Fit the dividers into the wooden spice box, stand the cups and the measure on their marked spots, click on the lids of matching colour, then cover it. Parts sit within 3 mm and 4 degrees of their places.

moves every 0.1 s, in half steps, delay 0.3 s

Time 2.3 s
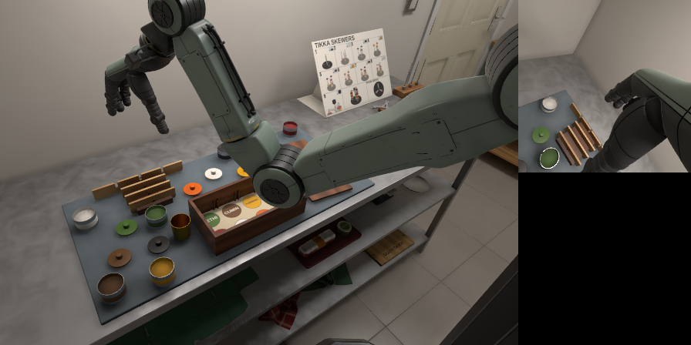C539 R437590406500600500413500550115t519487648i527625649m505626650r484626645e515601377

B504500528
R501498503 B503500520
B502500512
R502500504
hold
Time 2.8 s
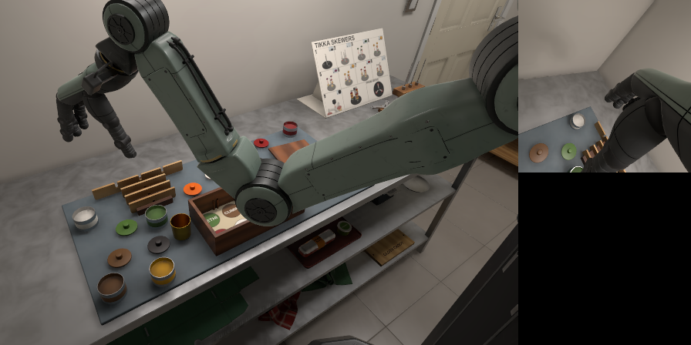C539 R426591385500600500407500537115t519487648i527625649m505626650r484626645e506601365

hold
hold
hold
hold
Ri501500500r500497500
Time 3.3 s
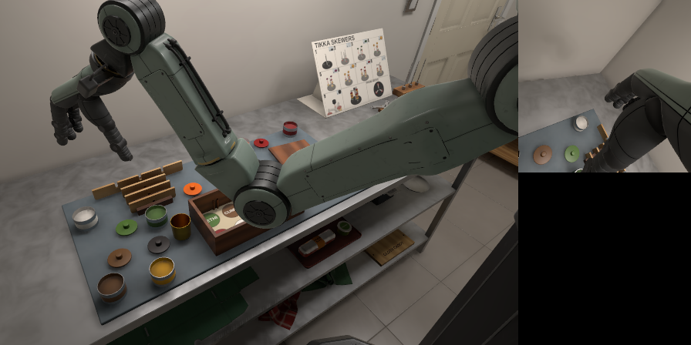C539 R425590383500600500407500536115t519487648i527625649m505626650r484626645e506601364

Ri502500500m501500500r500471500
Ri503500500m502500500r501436480
Rm503500500r502430450
Rr503453442
Rr502484458
hold
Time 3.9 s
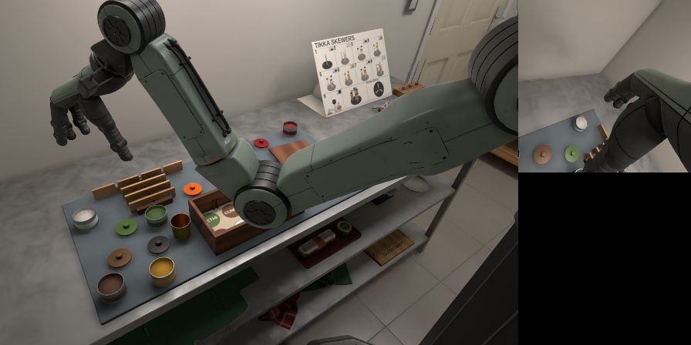C539 R425591383500600500407500536115t519487648i529625649m506626650r484609646e506601364

Rr500499492
R499502502t500502501i500495501m500498500r500500495
R495510508500504500500t500505501i500492501m500494500
R492520516500506500500t500509501i500490500m500491500r500501498
R488526523500508500500t500511501i500490500m500490500
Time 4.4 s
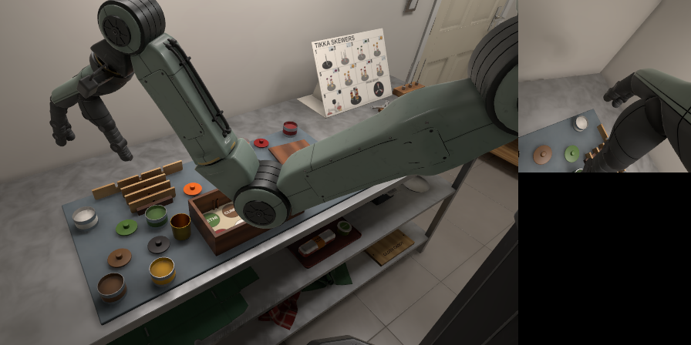C539 R425590383500600500407500536115t519487647i530625649m508626650r487548585e506601364

R485530526500510500500t500510501i500490500m500489500
R485532526500510500500t500506500i500489500m500489500
R485534526500510500500t500504499i500489500m500489500
R485534526502512501500t500502498i501489500m500489500
R485532526502510501500t500506499i501489500m500489500
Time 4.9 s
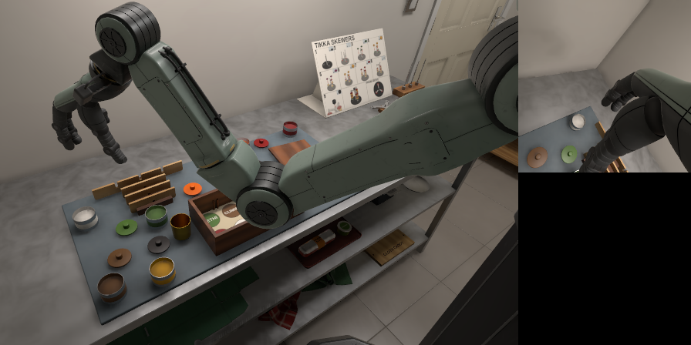C539 R422596388500600500409500542095t520498650i530611650m508614650r486549580e507602365

R485532526501510503500t500509500i500489500m500489500
R485532526501510503500t500510500i500489500m500489500
R485532526500510500500t500511500i500489500m500489500
R485532526500510500500t500511500i500489500m500489500
R485532526502510501500t500511500i500489500m500489500
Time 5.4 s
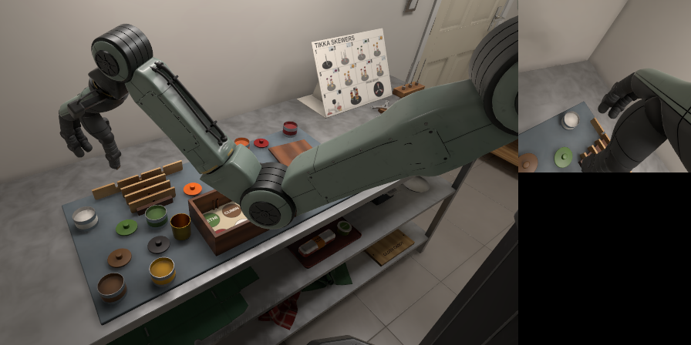C539 R418605395500600500414500551069t520507649i531593650m508596650r486549580e509604366

R485532526502510501500t500511500m500488500
R485532526502510501500t500511500i500494500m500489500
R485532526502510501500t500511500i500496500m500495500
R485532526500510500500t500511500i500497500m500497500
R485532526499510502500t500502500
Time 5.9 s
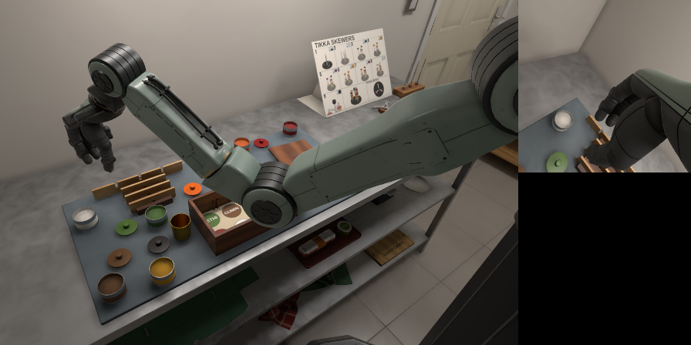C539 R414615403501600500419501559036t520523649i531577650m508579650r486549580e509604367

R486532525501510503500t501510497i499494498m500494498r500500498
R486534525502510501500t500502500i500499500m500499500r500499500
R485534526502510501500t500504500r500500501
R485532526502510501500i500503501r500500501
R486532525500510500500t500507499i499497499m500497499r500500499
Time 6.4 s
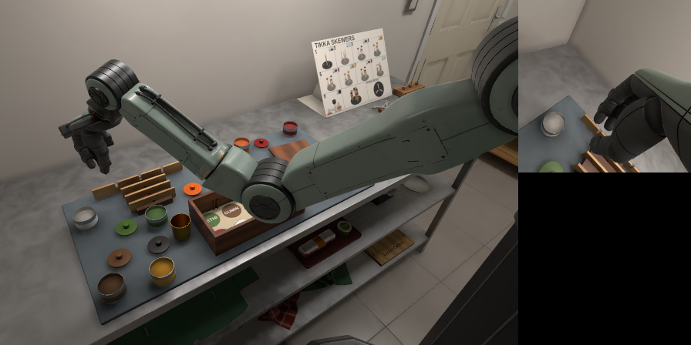C539 R410624410500600500425501566017t520535648i531572650m508572650r486549579e509603369

R486532525500510500500t499501500i500501500m500501500r500500499
R486534525502510501500r500500501
R486534525502510501500r500500501
R486534525501510503500
R485534524501510503500
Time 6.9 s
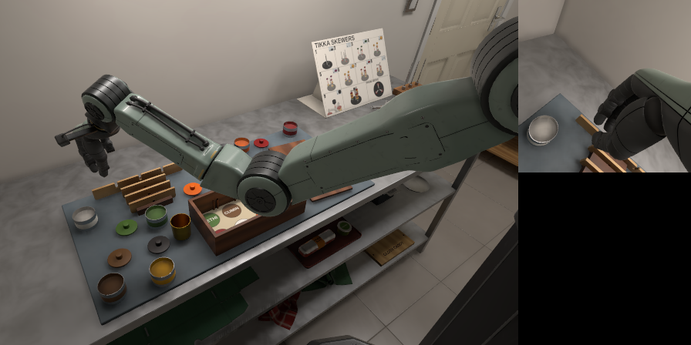C539 R406633417501600500432501573009t520542648i530570649m508570649r486548579e507600371

R488536523500508500500
R488534523502508501500
R488534523502508501500
R490536520500508500500
R492532516502506501500
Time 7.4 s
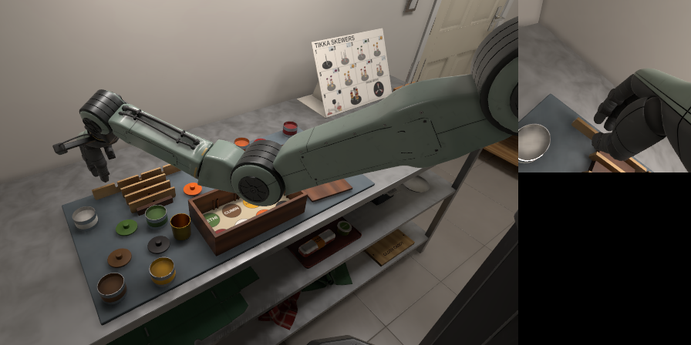C539 R402643424501600499439501579014t519540648i531572650m508572650r486548580e504596374

R493526510502504501500
R497512505
R500502500
hold
hold
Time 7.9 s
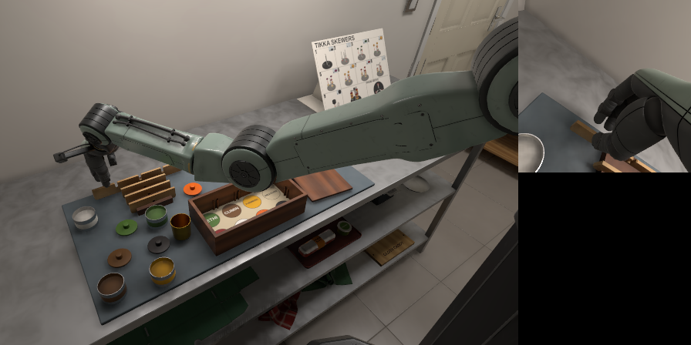C539 R399652429501600500444500583014t519540648i531572650m508572650r486548580e500590376

R500500500
hold
R500506500
R501514503499502502500
R501518503
R501522503
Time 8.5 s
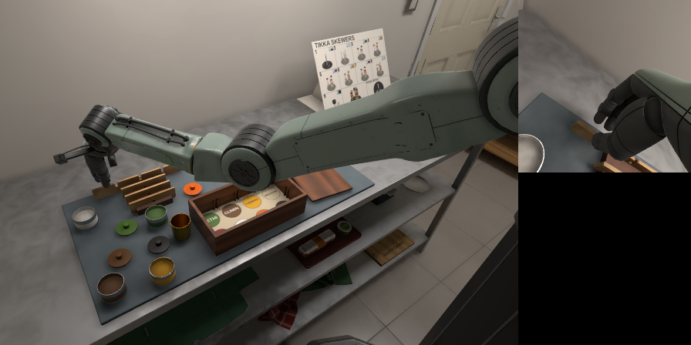C539 R399653429500600500444500583014t519540648i531572650m508572650r486548580e500590376

R499522502
R500518500
R500512500
Ri500499500m500499500
Rt500504500i500496500m500496500
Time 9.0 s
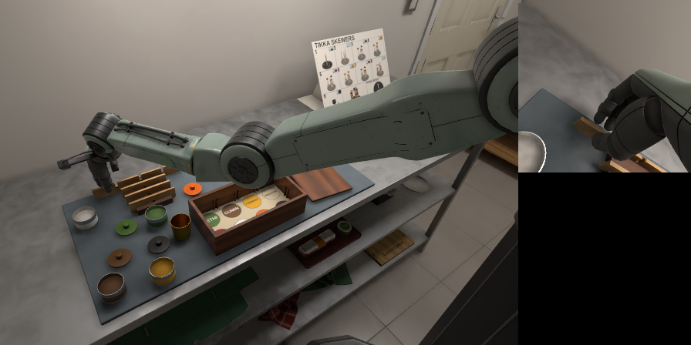C539 R399657430500600500445500583014t519540648i531572650m508572650r486548580e499588376

Rt500505500i500495500m500495500
Ri500494500m500495500
Rt500504500i500494500m500495500
Rt500502500i500494500m500495500
Rt501505499i499497499m500498499
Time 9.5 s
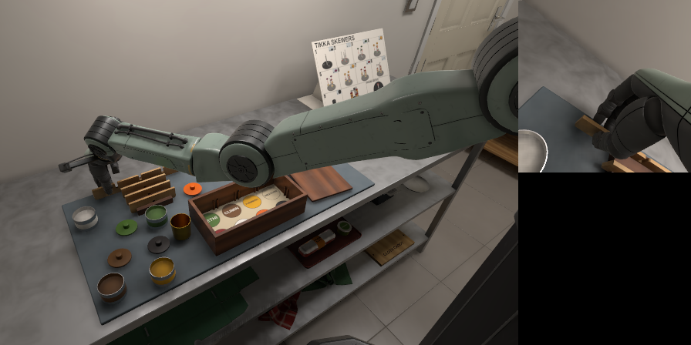C539 R399659430500600500445500583008t519542649i531569650m508569650r486548580e499588377

Rt502515495i498494497m499495497r500500497
Rt503524490i497491495m499491494r500500496
R500492500t503525490i498489495m499489494
R500478500t503524490i498487495m499488494r500500496
R507464497
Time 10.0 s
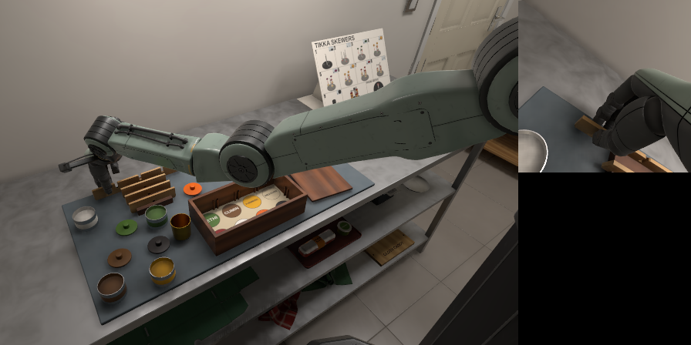C539 R399659430500600500445500583002t519544649i531565650m508566650r486548579e499588377

R520456491r500500497
R530454491r500501497
R539460487501500498500
R550470482r500501497
R557478478
